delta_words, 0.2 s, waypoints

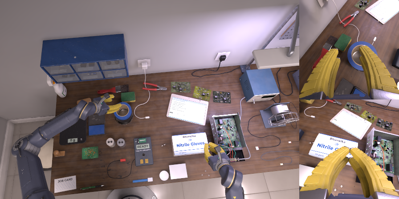R 323 1141 182, -19 67 72, 97 0 26, 0. L -207 1145 445, 55 70 45, 65 -2 -76, 54. Camera 1312, 0 93 38, 100 0 0

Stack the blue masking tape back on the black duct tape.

R left 19 up 12 away 11 tipaway 0 L left 12 near 9 tipnear 1 ccw 5 tipright 5 close 37
